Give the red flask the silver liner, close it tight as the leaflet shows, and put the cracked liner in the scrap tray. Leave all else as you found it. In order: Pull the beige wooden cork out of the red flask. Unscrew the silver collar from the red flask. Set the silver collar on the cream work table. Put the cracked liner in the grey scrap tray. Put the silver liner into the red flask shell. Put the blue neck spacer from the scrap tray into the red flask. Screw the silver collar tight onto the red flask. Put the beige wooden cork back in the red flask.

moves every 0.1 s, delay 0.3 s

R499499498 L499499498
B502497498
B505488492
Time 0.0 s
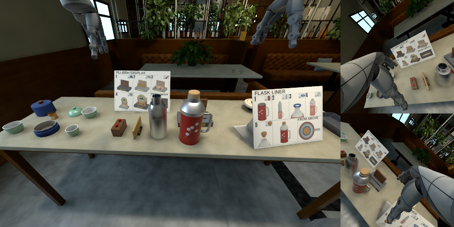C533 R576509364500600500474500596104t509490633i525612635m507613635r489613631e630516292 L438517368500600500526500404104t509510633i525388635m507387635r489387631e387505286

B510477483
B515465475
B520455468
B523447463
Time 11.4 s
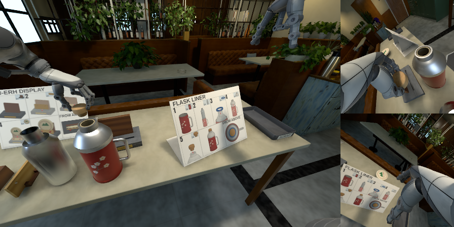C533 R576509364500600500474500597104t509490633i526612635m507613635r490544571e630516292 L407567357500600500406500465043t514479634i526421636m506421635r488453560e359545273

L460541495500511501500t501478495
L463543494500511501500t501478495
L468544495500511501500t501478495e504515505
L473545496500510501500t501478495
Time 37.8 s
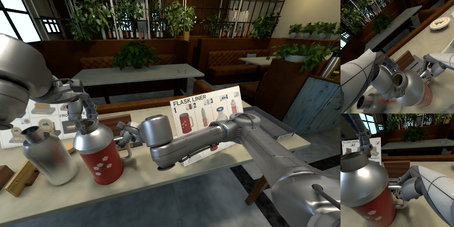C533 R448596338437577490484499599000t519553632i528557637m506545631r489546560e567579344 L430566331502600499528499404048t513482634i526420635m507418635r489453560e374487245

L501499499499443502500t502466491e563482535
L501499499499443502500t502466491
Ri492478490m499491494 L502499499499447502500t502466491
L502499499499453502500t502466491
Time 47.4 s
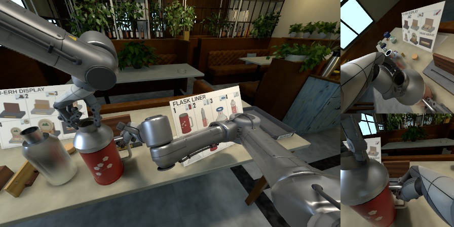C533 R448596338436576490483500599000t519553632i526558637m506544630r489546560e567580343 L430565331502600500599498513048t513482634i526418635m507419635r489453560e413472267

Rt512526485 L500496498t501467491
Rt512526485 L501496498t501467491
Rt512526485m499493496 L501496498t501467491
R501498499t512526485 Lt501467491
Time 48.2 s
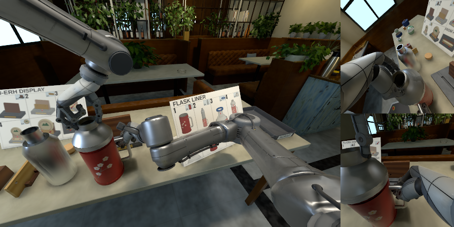C533 R448596338437577490484500599000t519553632i526558637m506544630r489546560e567580343 L431563331500600499591500541048t513482634i526418635m507419635r489453560e419472271

R501499499t500499500i499500500m500499500 L500492499t501467491
R501499498i499502500m500500499 L500483498t501467491
R502499499i499501500m501500499 L500475498t501467491
R502499499t500499500i499501500m500501500 L501469499501501500500t501467491
Rt500498500i499501500m500502500 L500466499500503500500t500467491
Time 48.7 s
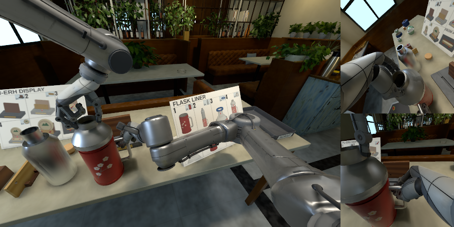C533 R448596338437577490484499599000t519552632i527559637m505545631r489546560e567580343 L431562331500600499591500541048t513482634i526418635m507419635r489453560e419472271

R501500499t499493500i500508500m501508501r500499502 L499464498500505500500t500467491
Rt497484502m501515503r500498505 L498462498500506500500t500467491
R503498499t496477503i500509500m501525505r500497507 L492460496500508500500t500467491
R506494499t496479503i499506498m501516504r500498507 L482458493500508500500t500467491e487494479
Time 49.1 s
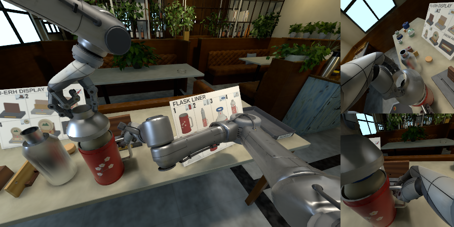C533 R449596338437577490484500599000t519551632i526562637m506546630r489546560e567580343 L431550331500600500592500540048t513482634i526418635m507419635r489453560e418469266

R510488500t498486501i499507498m500515502r500499505 L468466489500509501500t500467491
R514481501t498490500i500508499m500511501r500500503 L456477485500509501500t500467491
R514474501501500497500t498490500i500510500m500513501r500500502e510473503 L449491483500509500500t500467491
R510469500502499492500t498489500i500510500m500511501e503457507 L446500482500509500500t500467491
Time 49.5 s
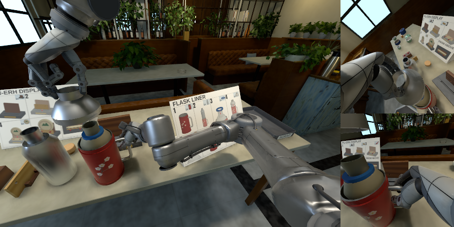C533 R450596338437577490484500599022t515531634i526571637m507568634r489543568e568579343 L427534330501600500595499530048t513482634i526418635m507419635r489453560e414466258

R498464497502498487500t498489500i500510500m500511500e483446510 L446508482500510501500t500467491
R485462494503498483500t499491500i500508500m500509500 L447513482501510501500t500467491
R474462491504497481500t499496500i500505500 L447515483501510500500t500467491e447530476
R469465490504497480500 L447517483500509500500t500467491e449536476
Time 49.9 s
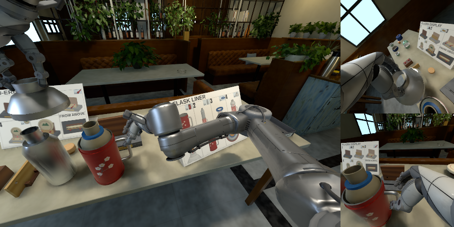C533 R456586339440579490483499599048t513518634i526583636m507582635r489543571e572568345 L407529324501600499599499517048t513482634i526418635m507419635r489453560e398468246

R467467490504497480500 L447517483500509500500t500467491e456535474
R467468489504498481500 L450517483500509501500t500467491e458540473
R470470489504498482500 L451516482500509501500t500467491e460543472
R473474490504498484500e452459481 L450516482500509501500t500467491e467542471
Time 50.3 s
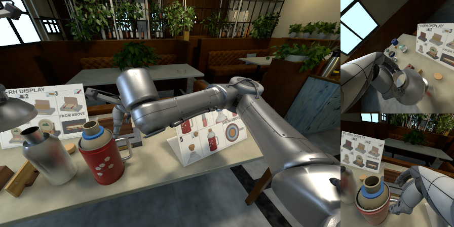C533 R448572337462592493480499598064t512510634i526591636m507591635r489543571e554544347 L385535317501600500600499502048t513482634i526418635m507419635r489453560e378480234

R478478492504498487500e464459479 L450515483501510500500t500467491e473541470
R483483494503498490500e472466480 L451516484501510500500t500467491e476543471
R489487496502499493500e481477485 L451516484501509501500t500467491
R493492497501499496500e489485490 L450516484500509501500t500467491
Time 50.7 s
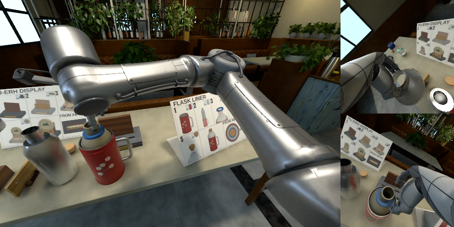C533 R436561333488599497476500597064t512510634i526591636m507591635r489543571e532525341 L364542310501600499599499489048t513482634i526418635m507419635r489453560e362497222

R498495498e494491494 L451518484500510501500t500467491
L452520484501510501500t500467491
L454524484501509501500t500467491
R501499499 L456528485501509501500t499467491
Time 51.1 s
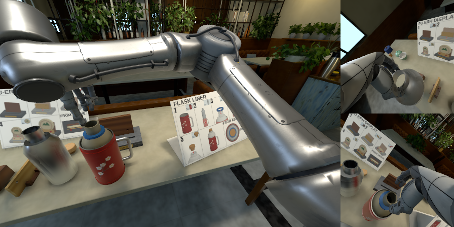C533 R431556331500600500475500597064t512511634i526591636m507591635r489543571e523513334 L343550303501600499597499475048t513482634i526418635m507419635r489453560e354513209

L459533487500510500500t499467491
L463538488500510500500t499467491
L468542489501509501500t499467491e501511487
L473546491502509501500t499467491e502506488
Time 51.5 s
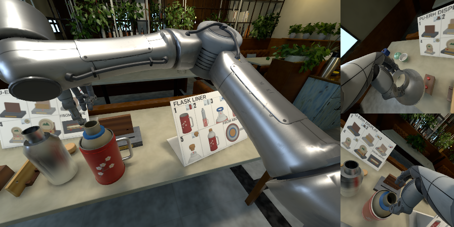C533 R430555331500600500474500597064t512511634i526591636m507591635r489543571e523512334 L323560297500600499592499462048t513482634i526418635m507419635r489453560e352526199

L479549493501509500500t499467491e502501492
L484550495501509500500t499467491e501498498
L489548496501509501500t499467491e500496502
L493545497501508500500t499467491
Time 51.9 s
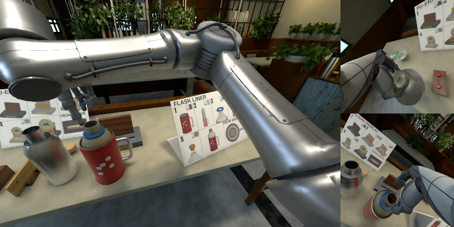C533 R430555331500600500474500597064t512511634i526591636m507591635r489543571e523512334 L309578292500600499586499449048t513482634i526418635m507419635r489453560e352531192

L497538499501507500500t499467491
L500532500501506500500t499467491
L502524501501504500500t499467491
L502517500501502500500t499467491
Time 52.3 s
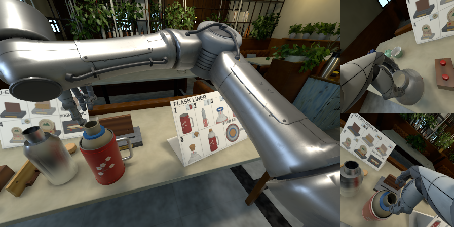C533 R430555331500600500474500597064t512511634i526591636m507591635r489543571e523513334 L303598290500600499579499439048t513482634i526418635m507419635r489453560e352531192

L502512500501501500500t499467491
L501509500t499467491
L501505500t499467491
L501503500t499467491
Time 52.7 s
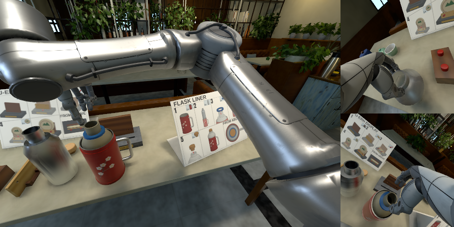C533 R430555331500600500474500597064t512511634i526591636m507591635r489543571e523513334 L302610290500600499575499434048t513482634i526418635m507419635r489453560e352530194

L502501499t499467491
Lt499467491
Lt499467491
Lt499467491
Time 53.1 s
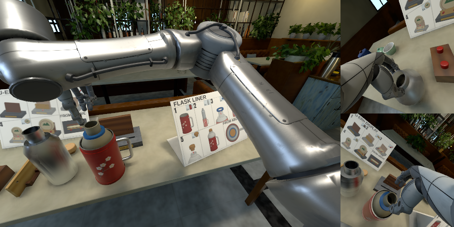C533 R430555331500600500474500597064t512511634i526591636m507591635r489543571e523512334 L302613291500600500575500434048t513482634i526418635m507419635r489453560e351530195

Lt499467491
Lt499467491
R502499499 Lt498467491
R503499500 Lt498467491
Lt498467491
Lt498467491
Lt498467491
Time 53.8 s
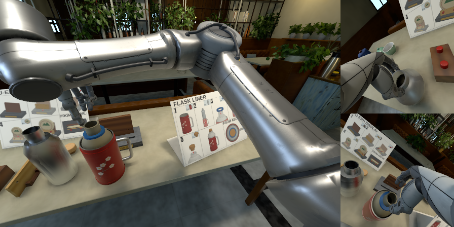C533 R431555331500600500474500597064t512511634i526591636m507591635r489543571e523513334 L302613291500600500575500434048t513482634i526417635m507419635r489453560e351530195

Lt498467491
R502500499t501504500i500498500m500498500 Lt498467491
R503504499t501506500i500495500m500495500 Lt498467491
R505509499 Lt498467491
R506517499t500501500i500499500m500499500 Lt498467491i499517497m500516496
R505522499t500509499i500496499m500496499r500500499 Lt498467491
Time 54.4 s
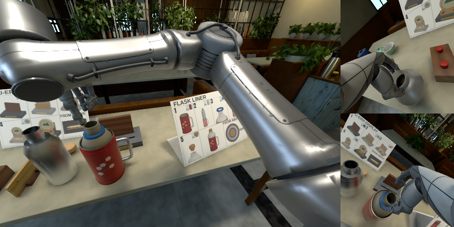C533 R431556331500600500474500597061t512513634i526590636m507590635r489543571e524513334 L302613291500600500575500434048t513482634i526418635m507419635r489453560e351530195

R504523500t500501500i500498500m500498500r500501500 Lt498467491
R502520499t500504500i500497500m500497500 Lt498467491m499516495
R501514499t500497500i500500501m500500501r500500501 L501499499t498467491
R501508499 Lt498467491
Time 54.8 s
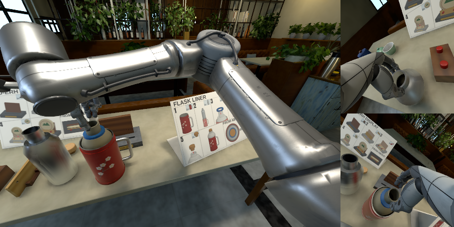C533 R432563331500600500474500597049t513519634i526585635m507585635r489543571e525516336 L302613291500600500575500434048t513481634i527417635m508419636r489453560e351530195

Ri500501500 Lt498467491
Lt498467491
Lt498467491
Lt498467491
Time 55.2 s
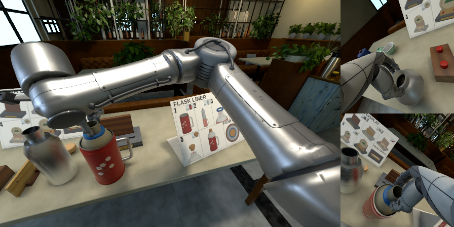C533 R432569332500600500474500597050t513518634i526584636m507584636r489543572e524520338 L302613291500600500575500434048t513481634i527417635m507419636r489453560e351530195

Rt500502501i500497500m500497500 Lt498478495i498512498m500511497
Rt501505501i500495500m500494500 Lt499495500i500503500m500503500
Rt501505500i500495500m500494500 Lt500501500i500499500m500499500
Rt501505500i500494500m500494500
Rt501505500i500494500m500494500 Li500499500m500499500
Rt500500499i500494500m500499500 Lt500501500i500499500m500499500
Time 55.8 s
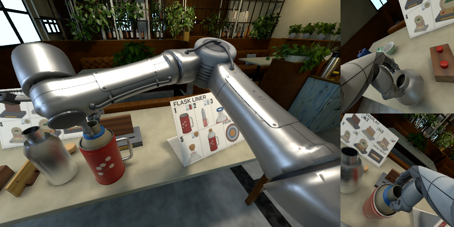C533 R432569332500600500474500597046t513519634i526582636m507581636r489543572e524520338 L302613291500600500575500434049t513482634i527417636m508418636r489453560e351530195

Rt500504499i500498500m500497499 Lt500503500i500496500m500497500
Rt502517496i499494498m499492497r500500498 Lt499507500i499493500m500493500r500502504
Rt503530493i498488497m499486495r500500497 Li499493500m499493500r500503507
Rt503534489i498485495m499483493r500500497 Lt499503500i499497500m499495499r500503507
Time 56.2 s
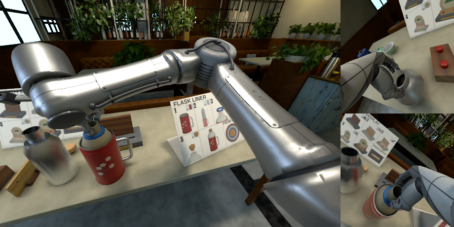C533 R433569332500600500474500597039t514521635i526576636m507577636r489543572e524520338 L302613291500600500575500434053t513484634i527415636m508416636r489453560e351530195

Rt503533490i498485496r500500497 Lr500501506
Rt503533489i498483495m500482493r500500497 Lr500500504
R501498499t503533490m500482494r500500497 Li500501500r500500503
R502494499t503533490r500501497
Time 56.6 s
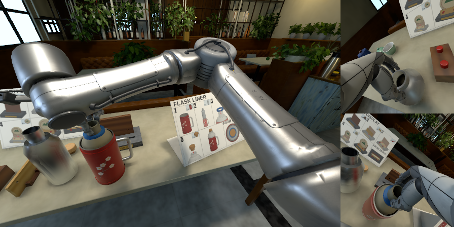C533 R433569331500600500474500597036t514524634i526575635m506576636r489543569e524520338 L302613290500600500575500434066t512490634i526408636m507409636r489456567e351530195

R502487499t503533490r500501497 L501498499m500501500
R501477499t503533489i498484496r500501497 L501497499
R501466499t503533489r500501497 L501496499
R501456499t503533489
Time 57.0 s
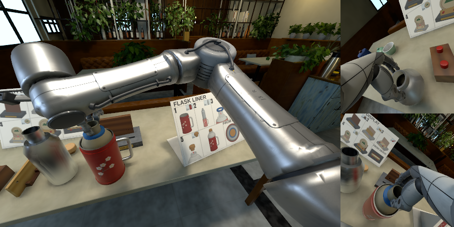C533 R433569331500600500474500597035t514524634i526575635m507576636r489544565e524520338 L302613290500600500575500434066t512490634i526409636m507408635r489457571e351530195

R502450499t503533489r500501498e499472487 L502496499t500499500
R502446499501501500500t503533489r500501499e501460479 L502493499
R502444499501502500500t503533489e500458476 L502487500
R501443498500503500500t503533489r500501500e497466477 L504478500500501500500
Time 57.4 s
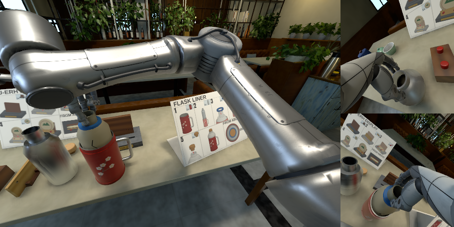C533 R433556331500600500474500597035t514524634i526575635m507576636r489545561e525514335 L302613290500600500575500434065t512490634i526409636m507409635r489457571e351530195

R502444499500503500500t503533489e497465474 L509470503500502500500
R504446499500503500500t503533489e498466472 L520465508500502500500
R510449499501504500500t503533489m499482493e502472477 L531463512500502500500e502495499
R525460500501504501500t503533489e517475482 L541464516500503500500
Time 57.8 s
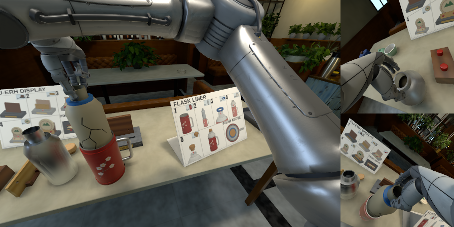C533 R433535331500600500477500597035t514524634i526575636m507576636r489546560e526498327 L303608291500600500575500434065t512489634i526409636m507409635r489457571e352530193

R541473501501503501500t503533489e534478489 L546467518499503500500
R553486501500503500500t503533489e545487498 L548467520499503500500
R558497500500504500500t503533489e548495504 L548467520500503500500
R559505500500504499500t503533489e550501506 L548469520500503500500
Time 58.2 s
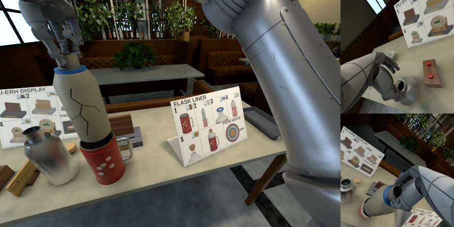C533 R437515332500600500482500598035t514524634i526575636m507576636r489547560e530485317 L314594295500600500573500431065t512489634i526409636m507409635r489457571e353529191

R559508500500504499500t503533489e551504504 L547469519500503499500
R559508500500504499500t502533489e553500495 L547469520499504499500
R559508500499504499500t502533489e554499489 L548468519
R559508500499504499500t502533489e553503489 L548468519500503500500
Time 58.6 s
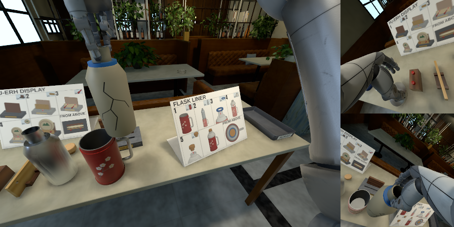C533 R459513332499600501487499599035t514524634i526575636m507576636r489547560e550482318 L332581304499600500570501428065t512489634i526409636m507409635r489457571e352528195

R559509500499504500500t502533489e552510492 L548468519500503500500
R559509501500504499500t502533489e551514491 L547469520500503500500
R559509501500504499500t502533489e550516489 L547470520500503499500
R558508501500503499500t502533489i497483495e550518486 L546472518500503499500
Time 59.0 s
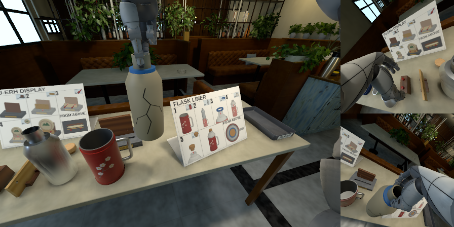C533 R482517333499600500492500600035t514524634i526575636m507576636r489547560e574482314 L351568312500600500567500425065t512489634i526409636m507409635r489457571e351523204

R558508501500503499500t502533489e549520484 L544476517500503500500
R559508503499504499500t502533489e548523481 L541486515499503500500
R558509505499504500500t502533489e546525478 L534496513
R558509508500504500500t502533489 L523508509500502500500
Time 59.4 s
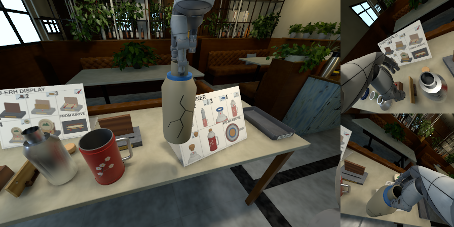C533 R506521334499600501497499600035t514524634i526575636m507576636r489547560e596489309 L370557320500600500564500423065t512489634i526409636m507409635r489457571e352516217

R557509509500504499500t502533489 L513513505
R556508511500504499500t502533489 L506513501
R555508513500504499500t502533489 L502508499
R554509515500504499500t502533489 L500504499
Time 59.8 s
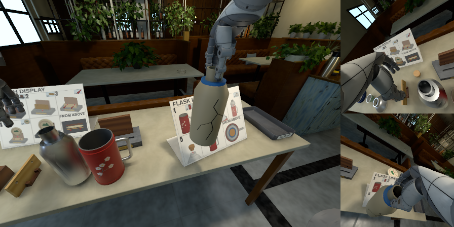C533 R530525336499600500502500600035t514524634i525575636m506576636r489547560e615500300 L383554326500600499561500421065t512489634i526409636m507409635r489457571e354510228

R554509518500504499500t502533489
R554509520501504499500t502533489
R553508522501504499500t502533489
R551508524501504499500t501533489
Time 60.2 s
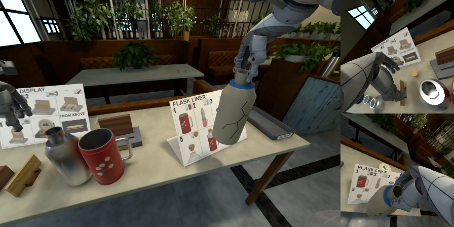C533 R553530342499600500508500600035t514524634i525575636m506576636r489547560e630512288 L385558327500600500560500420065t512489634i526409636m507409635r489457571e354511229

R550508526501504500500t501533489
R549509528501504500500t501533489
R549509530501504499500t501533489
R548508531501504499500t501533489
